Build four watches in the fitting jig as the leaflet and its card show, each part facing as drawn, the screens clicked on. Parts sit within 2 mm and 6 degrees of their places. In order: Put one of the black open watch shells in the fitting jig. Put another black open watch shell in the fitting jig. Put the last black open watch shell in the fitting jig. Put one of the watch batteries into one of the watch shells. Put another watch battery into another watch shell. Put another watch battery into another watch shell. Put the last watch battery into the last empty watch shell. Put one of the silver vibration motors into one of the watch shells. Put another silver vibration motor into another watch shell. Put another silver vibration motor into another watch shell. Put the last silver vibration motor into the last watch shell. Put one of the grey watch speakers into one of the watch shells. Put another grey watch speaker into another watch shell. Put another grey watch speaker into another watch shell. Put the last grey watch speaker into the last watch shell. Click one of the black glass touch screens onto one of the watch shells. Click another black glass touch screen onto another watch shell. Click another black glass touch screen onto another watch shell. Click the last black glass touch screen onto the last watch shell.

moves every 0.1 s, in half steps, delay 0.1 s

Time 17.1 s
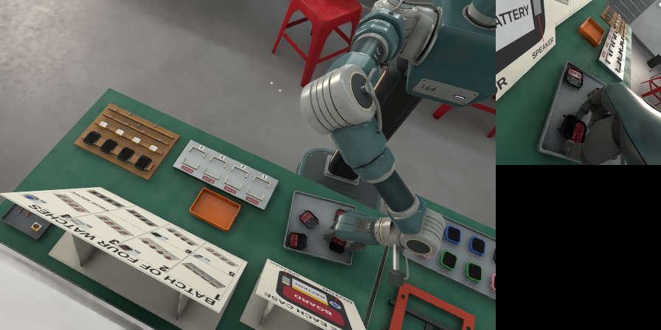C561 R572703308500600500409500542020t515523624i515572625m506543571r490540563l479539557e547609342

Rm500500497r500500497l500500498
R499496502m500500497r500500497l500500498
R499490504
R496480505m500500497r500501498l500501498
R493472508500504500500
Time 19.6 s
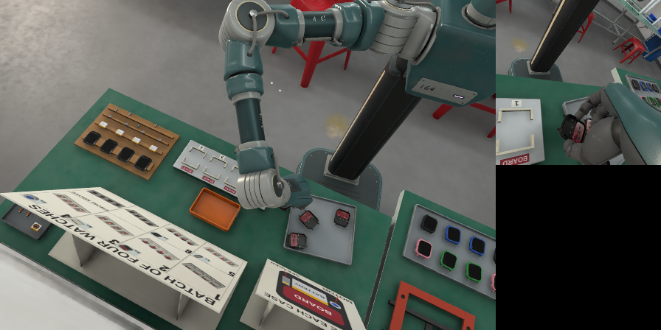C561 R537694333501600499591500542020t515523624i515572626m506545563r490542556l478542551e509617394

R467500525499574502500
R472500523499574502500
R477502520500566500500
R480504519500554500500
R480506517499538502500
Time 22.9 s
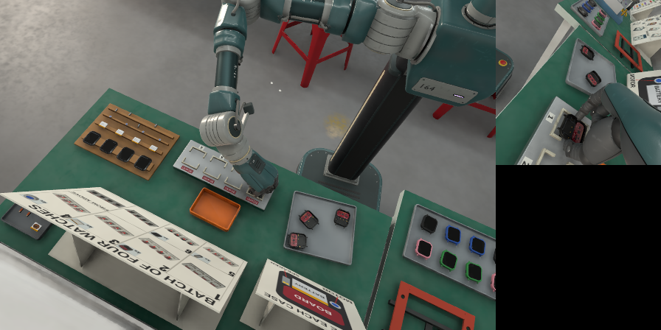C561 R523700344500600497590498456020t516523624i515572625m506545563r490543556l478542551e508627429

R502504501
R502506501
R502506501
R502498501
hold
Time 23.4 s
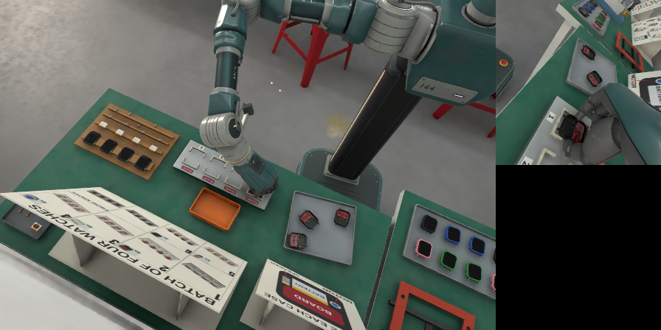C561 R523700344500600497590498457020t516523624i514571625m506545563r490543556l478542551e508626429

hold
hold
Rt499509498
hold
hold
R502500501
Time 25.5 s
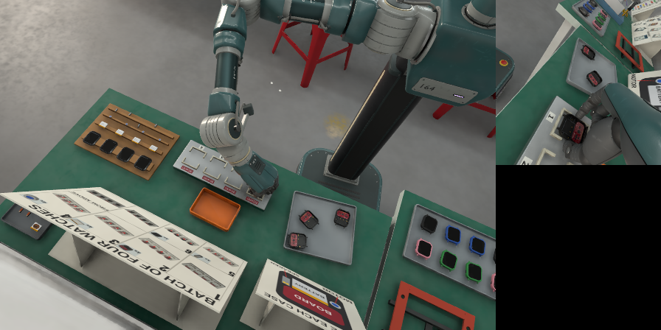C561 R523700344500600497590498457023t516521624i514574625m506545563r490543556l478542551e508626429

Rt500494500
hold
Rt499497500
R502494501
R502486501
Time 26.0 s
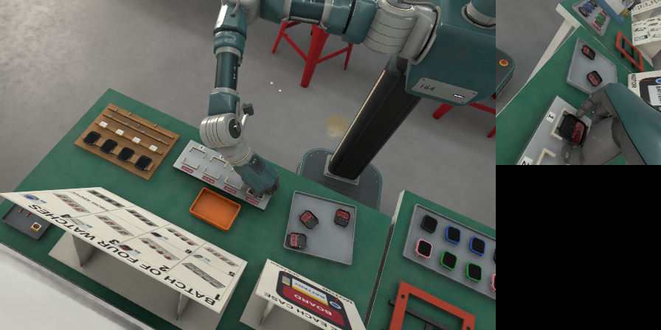C561 R523700344500600497590498457030t515516624i514577625m506545563r490543556l478542551e508627429

R504476501t500501500m500499503r500499502l500498502
R504472501t500502500m500499507r500499503l500499502
R502480501m500498507r500498507l501498505
R502492501m500500506r500500505l501499503
Rm500500505r500499503l501498504
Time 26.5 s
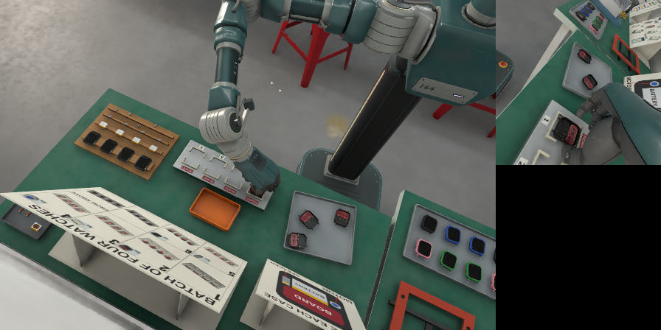C561 R523696344500600497590498457029t515516624i514577625m506543569r490541559l478541553e508627430

Rr500500502l501498503
R504498499r500500502
R512490495499494502500r500500502l500500502
R525484487500486500500r500500502
R541486477502474501500
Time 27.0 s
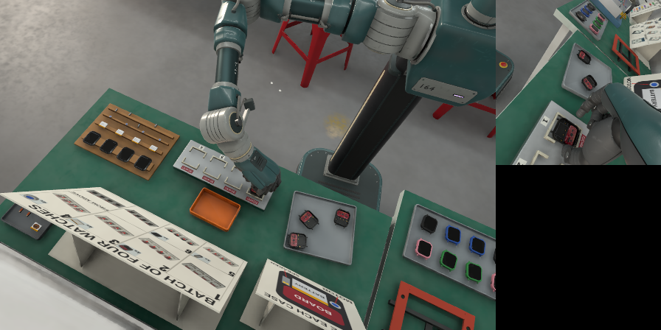C561 R524695344500600497591498458029t515516624i514577626m506543574r490541564l479538558e508626429

R552490468502462501500l500501501
R561494460502446501500
R565496459502434501500
R567500458502428501500e507480377
R565504459500428500500e517480379
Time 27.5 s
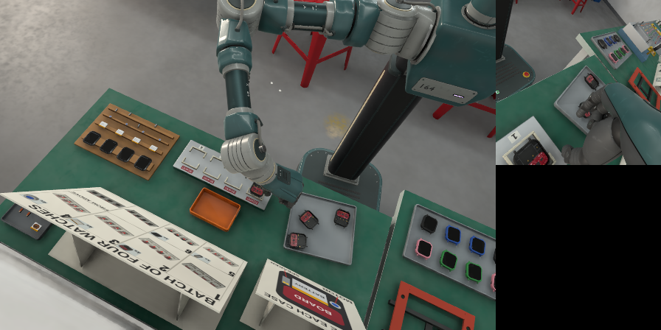C561 R538693335500600499600500499029t515516624i514577626m506543574r490541565l479539560e506622409

R561508465500430500500
R553510470502436501500
R543514476502448501500
R533518483500460500500
R523516488500476500500
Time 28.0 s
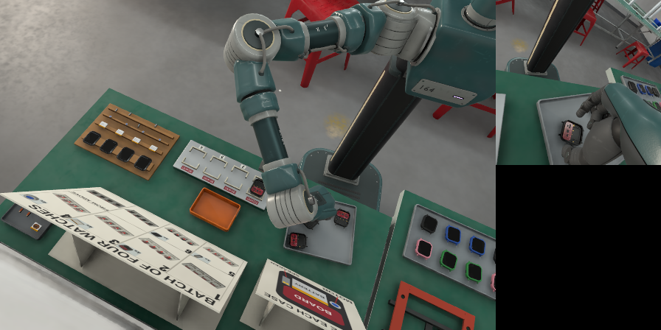C561 R552695325500600500583500556029t515516624i514577626m506543574r490541566l479539560e513620380

R515512492499488502500
R508504496
R504500501
hold
hold
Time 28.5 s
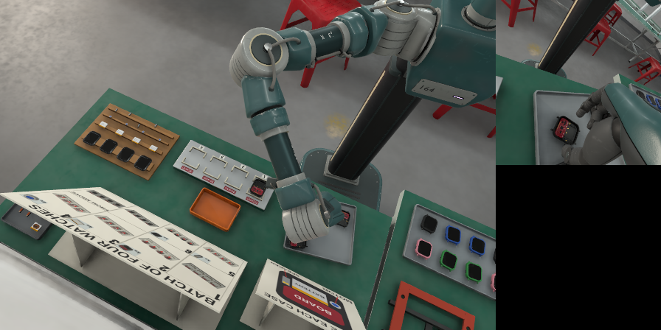C561 R555698323500600500575500566029t515516624i514577626m506543574r490541566l479539560e516621374

R501506503
R500514506
R500518506
R503516503
R504512501
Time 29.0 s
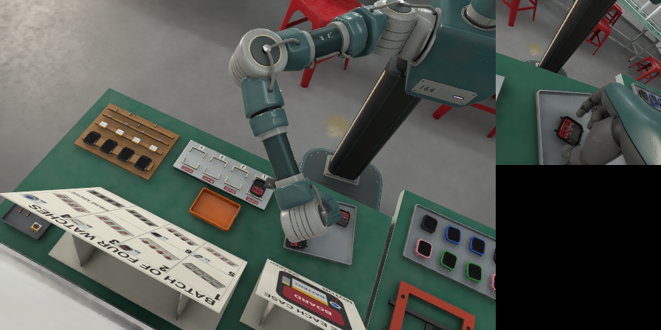C561 R555700324500600500575500566029t515516624i514577626m506543574r490541566l479539560e515622374

R502510501
hold
hold
Rt500502500i501497500
Rt500504500i501494500
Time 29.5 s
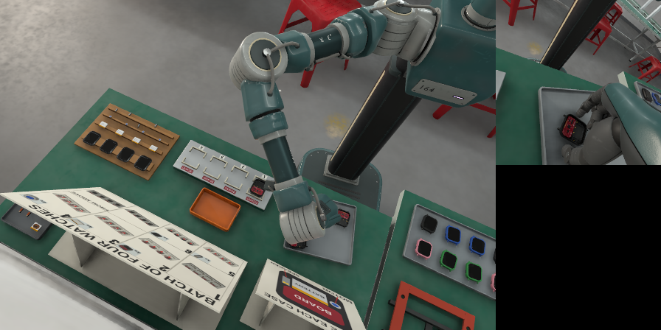C561 R555703324500600500575500566029t515516624i515577626m506543574r490541566l479539560e516623374

Rt500504500i500494500
Rt500504500i500495500
Rt500503500i500496500
Rt500504500i500499500
Rt500502500i500495499
Rt501507499i501491498m500500498r500500498l500500497
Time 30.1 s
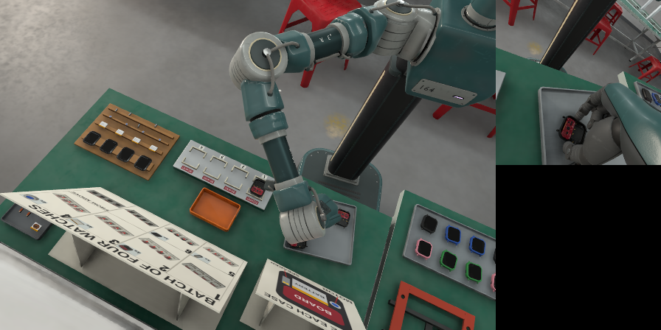C561 R555703324500600500575500566021t515521624i515571626m506543574r490541566l479539560e516623374

Ri501490498m500500497r500500497l501500497
Rt500509498i501490498m500500497
Ri501491498m500500497r500500497l501501498
Rm500500497r500500497l500500498
Rm500500497l500500498
R501496503t501509499m500500497r500500497l500500498
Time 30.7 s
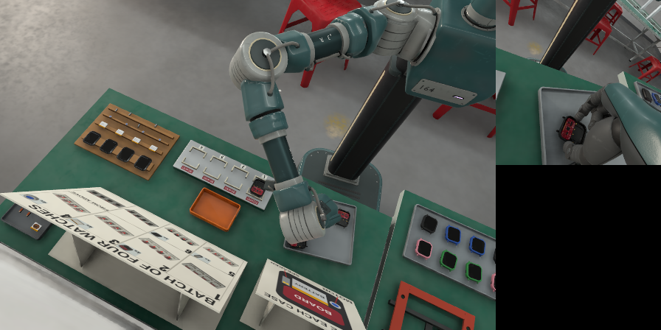C561 R555703324500600500575500566020t515521624i515569625m506543569r490541561l479540556e516623374

R496484505
R489470509500498500500m500500497r500501497l500501498
R471462518500488500500
R456462528500476500500
R438472539500460500500m500501498r499501499l500501498
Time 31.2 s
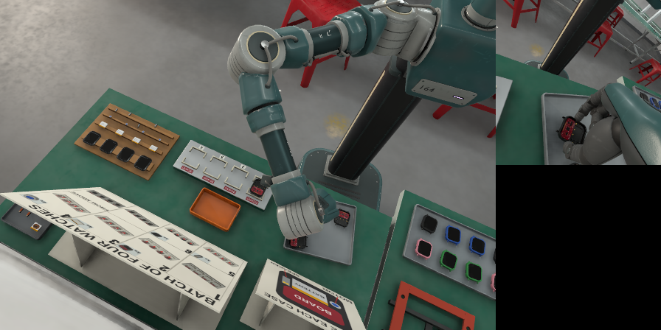C561 R552698326500600500573500569020t515521624i515569625m506543565r490541557l479541553e514621377

R428484545500446500500e490490524
R423494547499434502500e493486523
R423498547499424502500
R422500549499420502500
R420498548500420500500
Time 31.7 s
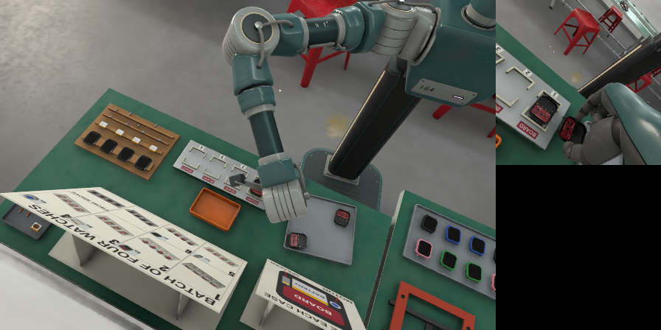C561 R532694337500600499529501596021t515521624i515569625m506544563r490542557l478542551e511618385

R423498547501422503500
R428498545501422503500
R433500540499420502500e489502563
R438500537499420502500e490504572
R446500533499422502500e494510580
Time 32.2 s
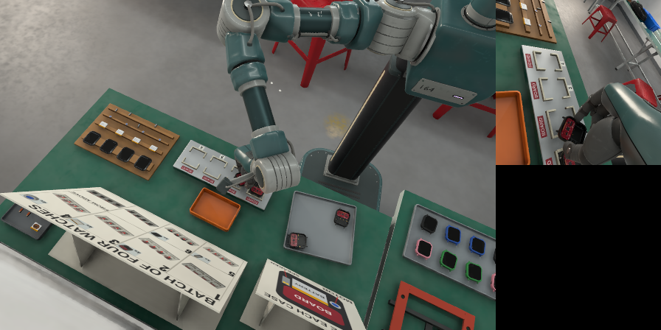C561 R511694349502600499457502590021t515521624i515569625m506544563r490542557l478542551e507618401

R451504531500426500500e497522589
R458506527500438500500e501530584
R464506522499454502500e502528568
R471508518499470502500e505522550
R479508514499484502500e504514533
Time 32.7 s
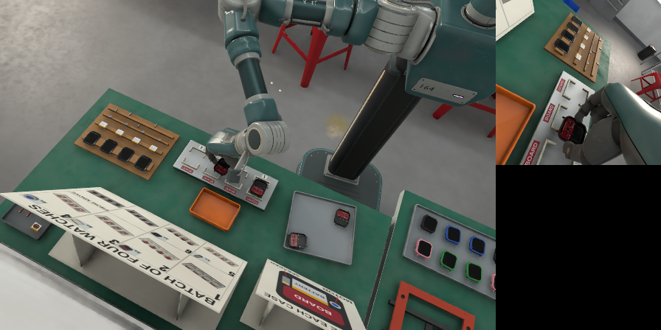C561 R498695356503600500413503550021t515521624i515569625m506544563r490542557l478542551e507623422

R486506510e502510520
R491504508
hold
R499500502
hold
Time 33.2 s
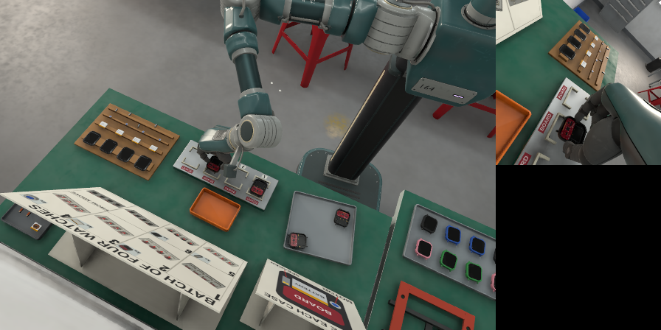C561 R494697359502600500410502544021t515521624i515569625m506544563r490542556l478542551e507625427

hold
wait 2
R504502499496500499500
R505506497
R503508499
R502508501498500499500
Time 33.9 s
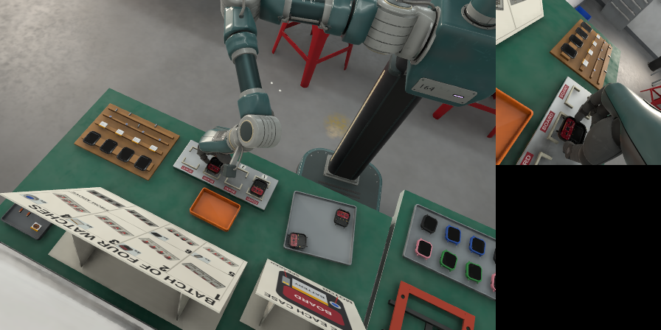C561 R494698358503600498410503544021t515521624i515569625m506544563r490542556l478542551e507626427

R501506503
R503506503
R504506501
R502498501
Rt501510498i501493499m500501500r500501499
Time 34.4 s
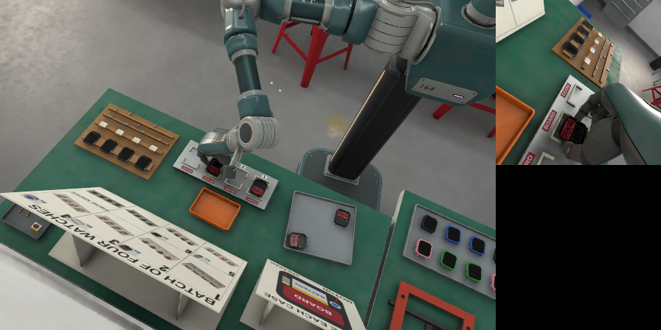C561 R494700358503600497410504544021t515521624i515569625m506544563r490542557l478542551e507626427

hold
hold
hold
hold
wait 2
R504498501
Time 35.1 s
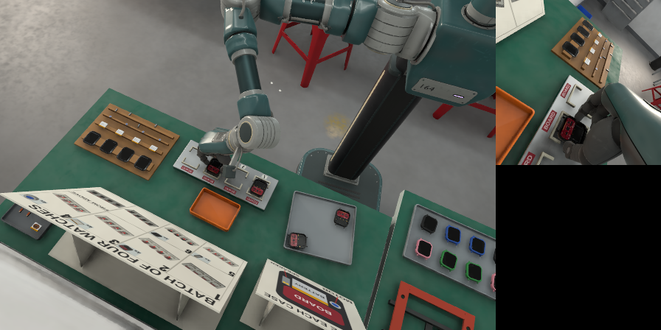C561 R494699358503600497410504544021t515521624i515569625m506545563r490543556l478542551e507626427

R504500501
R504504501
R504508501
R502498501
hold
